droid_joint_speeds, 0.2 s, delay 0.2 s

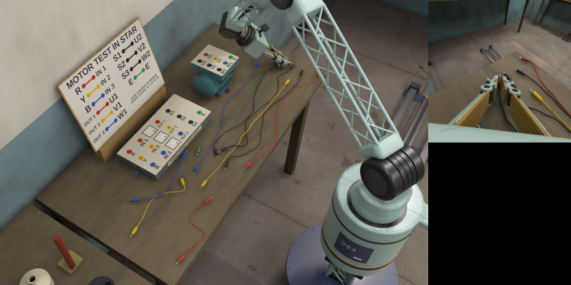R joints 113 54 90 -47 66 -37, -480 -623 827, -51 51 -69, 71 71 0, 10. Torso joints 41. Base. Camera 1029 17 2281, -51 -35 -78, -55 83 -1

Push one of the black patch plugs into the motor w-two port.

[-0.04, -0.28, 0.16, 0.13, -0.15, -0.23, 1.00, 0.000, 0.000, 0.000, 0.00]
